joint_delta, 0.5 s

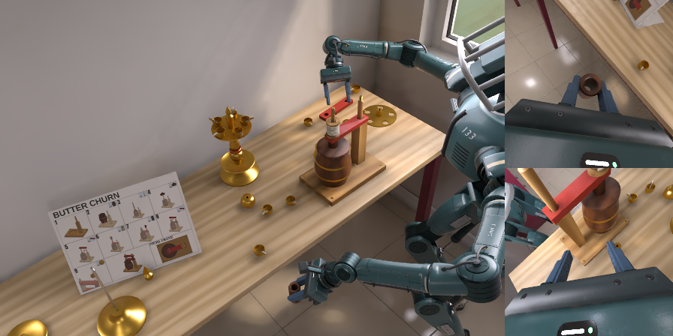R joints 72 62 -58 71 -58 101 -84, 477 -339 1016, -12 69 -71, 99 17 0, 65. L joints 102 69 -118 90 -105 31 26, 601 426 932, 70 -6 -71, -9 -100 -1, 32. Torso joints 373. Base. Camera 490 1153 2141, 17 -70 -70, -99 -12 -11

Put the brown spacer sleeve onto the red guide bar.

L581532506700549558420468
